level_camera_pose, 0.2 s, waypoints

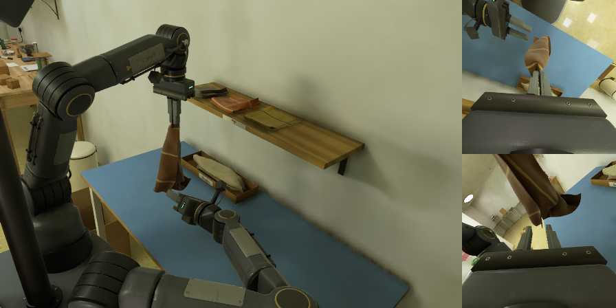R -132 598 824, -68 12 72, 63 59 51, 28. L -142 392 914, 0 100 0, -87 0 49, 3. Base. Camera 784, 3 48 88, 100 -6 0
R467649456432512572563559551028 L465598478500600500413500549003 B500500500

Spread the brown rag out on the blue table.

R465650457432512572563559551025 L465598478500600500413500549000
